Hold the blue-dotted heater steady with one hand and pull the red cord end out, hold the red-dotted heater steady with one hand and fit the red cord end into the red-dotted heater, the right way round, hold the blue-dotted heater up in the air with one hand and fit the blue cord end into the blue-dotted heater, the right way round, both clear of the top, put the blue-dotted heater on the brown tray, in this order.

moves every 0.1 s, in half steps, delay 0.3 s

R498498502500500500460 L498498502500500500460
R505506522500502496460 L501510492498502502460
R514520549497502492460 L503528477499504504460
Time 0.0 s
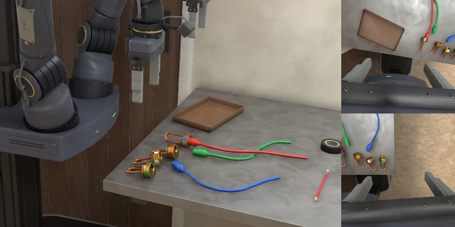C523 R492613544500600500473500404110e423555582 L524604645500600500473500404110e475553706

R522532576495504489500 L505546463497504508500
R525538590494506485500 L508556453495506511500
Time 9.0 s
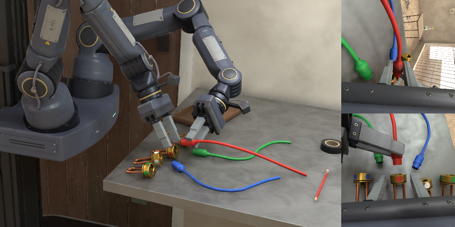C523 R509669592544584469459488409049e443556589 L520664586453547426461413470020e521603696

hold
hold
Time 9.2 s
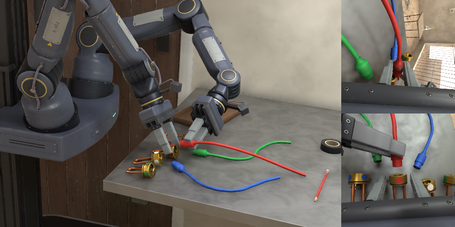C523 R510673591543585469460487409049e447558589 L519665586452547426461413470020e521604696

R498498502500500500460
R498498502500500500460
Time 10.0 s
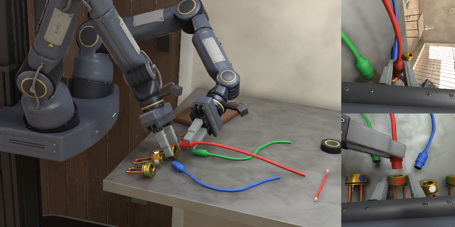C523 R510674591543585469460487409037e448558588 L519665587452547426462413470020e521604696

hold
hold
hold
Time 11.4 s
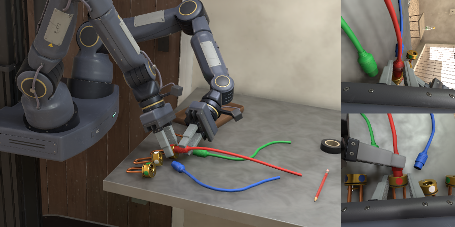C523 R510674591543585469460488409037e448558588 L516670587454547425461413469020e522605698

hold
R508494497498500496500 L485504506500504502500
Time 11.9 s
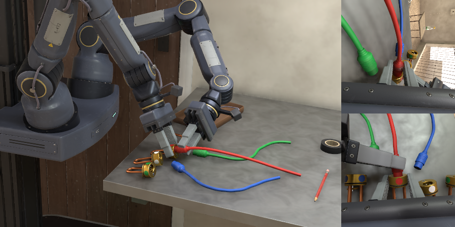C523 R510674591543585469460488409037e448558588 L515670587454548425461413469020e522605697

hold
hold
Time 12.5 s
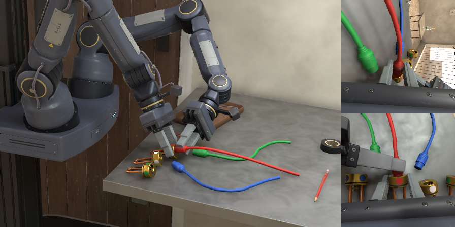C523 R510674591543585469460487409037e448558588 L515670588454547425461413469020e522605699

hold
hold
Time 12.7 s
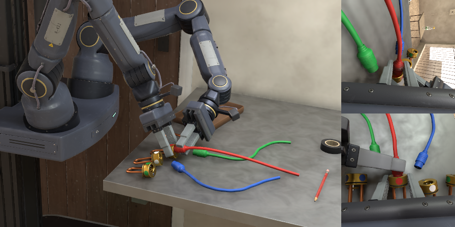C523 R510674591543585469459488409037e448558589 L514670588454547425461413469020e522605699

R496500502
hold
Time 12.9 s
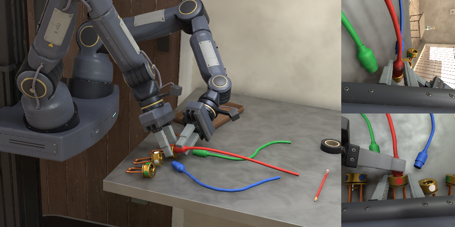C523 R510674591542585469459487409037e448558588 L514670588454547425462413469020e522605698

R498498502 L498500500
R506496499500500496500 L492502503502502500500
R514494496497498494500 L489504505502508502500
R515492494497498494500 L484504504504512500500
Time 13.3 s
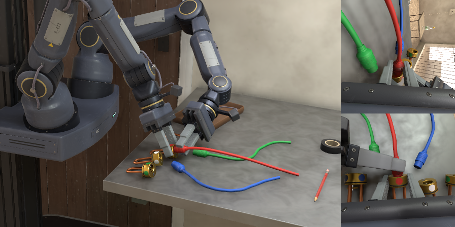C523 R510674591542585469459487410037e448558589 L514670588453547425462413469020e522605698

R515492494497500494500 L482504504503514496500
L479504507502502504500
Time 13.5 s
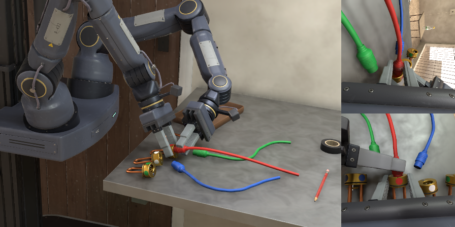C523 R510674591543585469459488409037e448558588 L514670588454547425461413469020e522605698

L479506511502492514500
R511492495 L477506509503502506500
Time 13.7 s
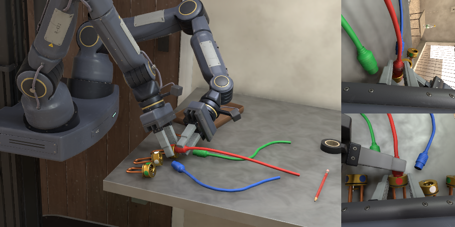C523 R510674591543585469460488409037e448558588 L515670588452548427460414470020e522605697

L474504505501520494500
L476504505502510500500
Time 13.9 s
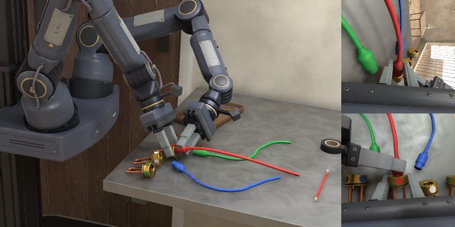C523 R510674591543585469460488409037e448558588 L515670588454548425462413468020e522604697

L479508509503494512500
L479506509503500508500
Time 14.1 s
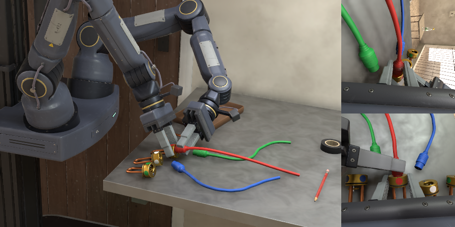C523 R510674591543585469460487409037e448558588 L515670588454547425463413468020e522605699

L477504507501516496500
hold
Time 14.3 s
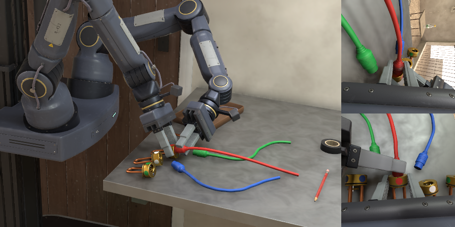C523 R510674591543585469460488409037e448558588 L514670588453547425462413469020e522605698

L479504507502506502500
R507494495498500498500 L486504504501500506500
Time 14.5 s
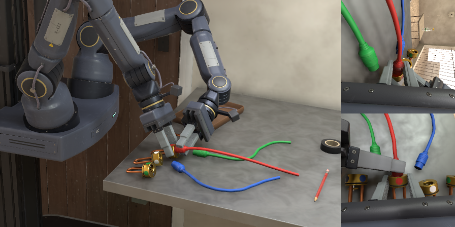C523 R510674591543585469460488409037e448558588 L514670589454547424464412468020e522605699

R502496498500500500500 L492502501500500504500
R498498500 L498500498500500500500
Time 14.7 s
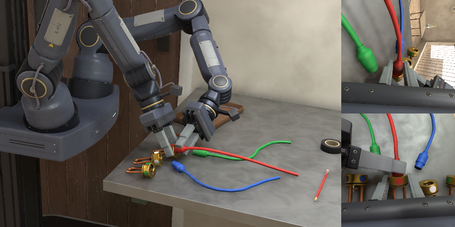C523 R510674591543585469460488409037e448558588 L514670588453548426460414469020e522605698

R494500503500500500500 L500498498
R492500503500500502500 L502498498
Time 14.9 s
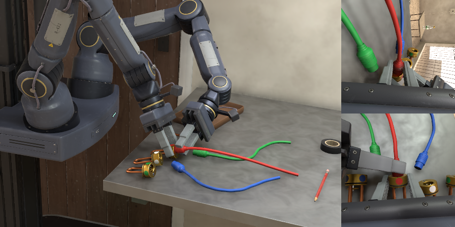C523 R510674591543585469460487409037e448558588 L514670588453547425462413469020e522605698

L504498500498498500500
L504498500
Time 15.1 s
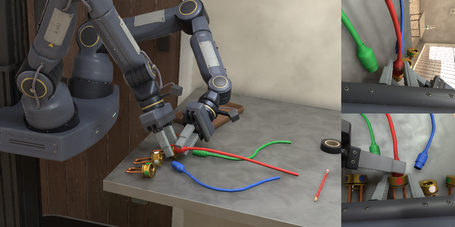C523 R510674591543585469460488409037e448558588 L514670588453547426462413469020e522605698

hold
L504498500500498498500
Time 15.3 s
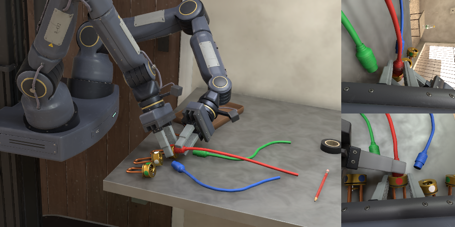C523 R510674591542585469459487409037e448558588 L514670588452547426462413469020e522605698

R496498502 L502498500
R500498502500500500512 L500500500500500498500
L498500502
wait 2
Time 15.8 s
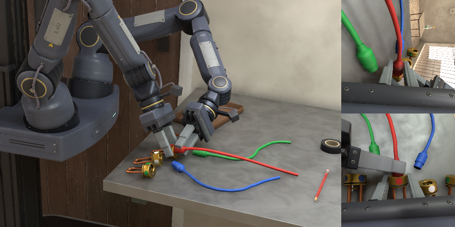C523 R510674591542585469460487409037e448558588 L514670588452547426462413469020e522605698

L498500500
hold
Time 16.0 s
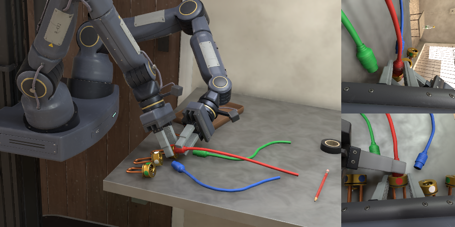C523 R510674591543585469460487409043e448558588 L514670588453547425462413469020e522605698

R496494500
R491474505502502500500
R485450508506506501500 L498500500502498500500
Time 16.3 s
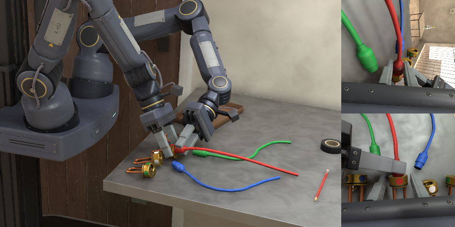C523 R510674591542585469460487409049e448558589 L514670588453547426462413469020e522605698

R483434494513516506500 L502498500516496498500
R485432474522524511500 L506498497530494498500
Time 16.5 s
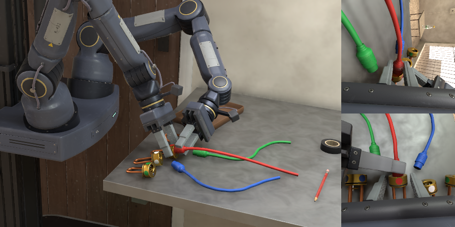C523 R510674591542585469460487409049e448558589 L514670588453547426462413469020e522605698

R490450449526526515500 L509494495538492497500
R493474430528526515500 L510492497538490497500
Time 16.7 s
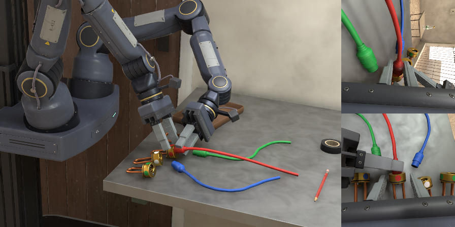C523 R508668592541586470457489410049e442556589 L514670588453548426463413467020e522605698

R496494420528526515500 L512492497538490497500
R496504418526528515500 L510496497538490497500
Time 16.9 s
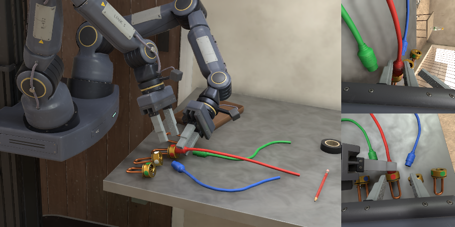C523 R507661588534590474449495414049e434554588 L515671588455558432463418456020e519600694

R494510422524526513500 L504500500538490497500
R495512426524524511500 L498504502538490497500
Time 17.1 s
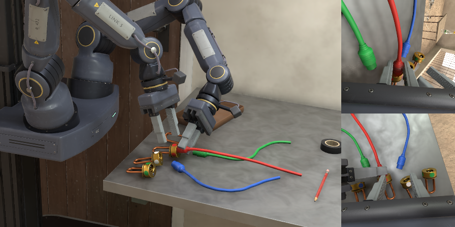C523 R506659580527594481441500419049e430554586 L516670587458567439464426443020e515594688

R495510440519520510500 L495508505538492499500
R497508456513516508500 L491510505538492499500
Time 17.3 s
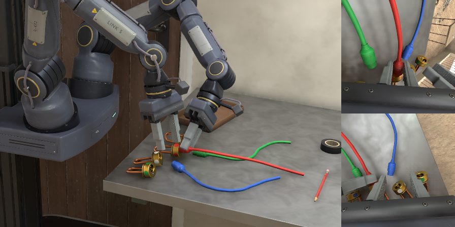C523 R506660571520597488433504426049e431556583 L517670587461576448465435432020e510591682

R497504476507510505500 L491508507538490497500
L489508507536490498500
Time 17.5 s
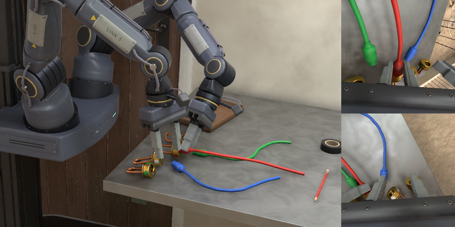C523 R506661563515599495427508432049e433558579 L517671587463583457467446423020e506589676

R498496502500500500500 L491508507534492498500
L491508507528494499500
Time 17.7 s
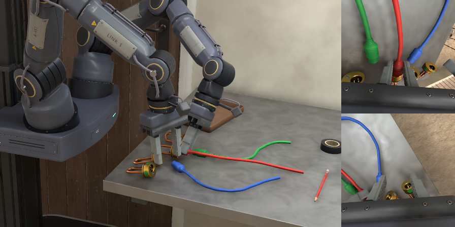C523 R506662559512599498423508437049e435560577 L516672587464588468470457415020e502589670

R500498502 L493504505516496500500
hold
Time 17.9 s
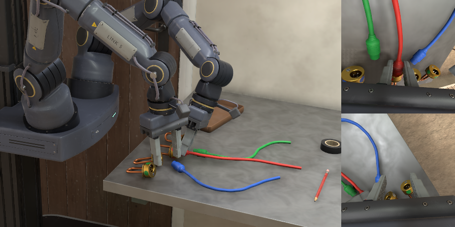C523 R505662558512599499423509437049e435560576 L515673588466591476472466410020e498591665

hold
hold
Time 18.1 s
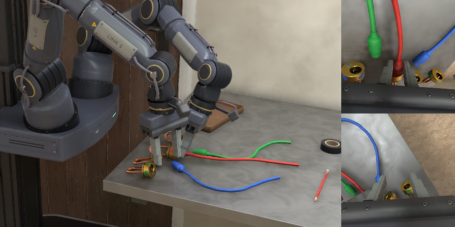C523 R505662558512599499423509437049e435560576 L514674588467594487474478406020e496593661

L498500502498500500511
hold
hold
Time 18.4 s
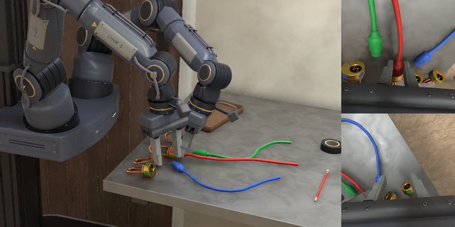C523 R505662558512599499423508437049e435560576 L514674588467594488475479406020e495594660

hold
hold
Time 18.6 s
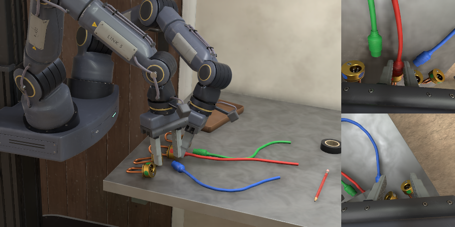C523 R505662558512599499423508437049e435560576 L514674588467593488475479406020e496594660

hold
R501498506500500502482 L500486504500500498500
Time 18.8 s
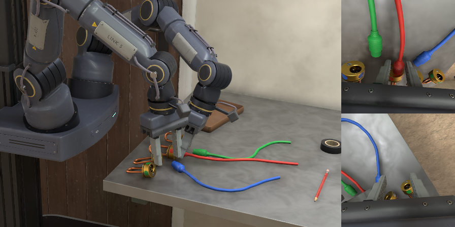C523 R505662558512599499423508437049e435560576 L514674588467593487475478406031e496594660

R506500513502502504500 L505466507
R511502521505504507500 L506454513501502490518
R513506527507504511500 L507456521499504478500
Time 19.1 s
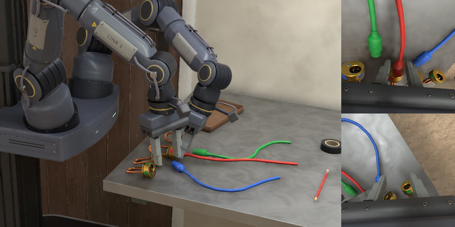C523 R505662558512599499423508437049e435560576 L514674588467593487475478406031e496594660

R514506531507504511500 L504468530500506468500
R516506534508504513500 L503482538500506464500
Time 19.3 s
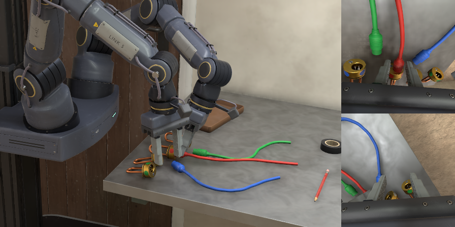C523 R506662559511599500422508438044e436560576 L515671589467594487475478406031e495592661

R518504532508504513500 L501492544500506464500
R516506530507504511500 L504496546500506466500
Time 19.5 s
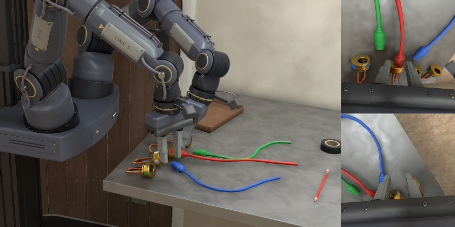C523 R508663562507600502421506439031e439562576 L516667591474596488472480406031e493587663

R513506527507504509500 L504498546500506464500
R511504525507504507500 L504500546500506464500
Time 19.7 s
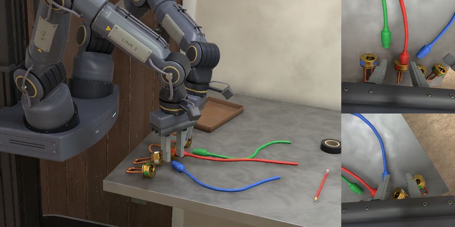C523 R509664565502600505420504440031e443563575 L516665594487598488467484407049e488579666

R509502521505502507500 L502500546500506466500
R506502517503502506500 L501502544500506466500
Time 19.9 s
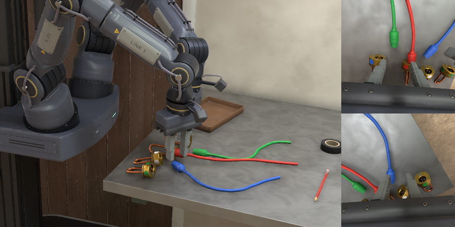C523 R511665568498600508419502442031e447565575 L516664599499599488464488408049e483573669

R505500511502502504500 L502500534499506474500
hold
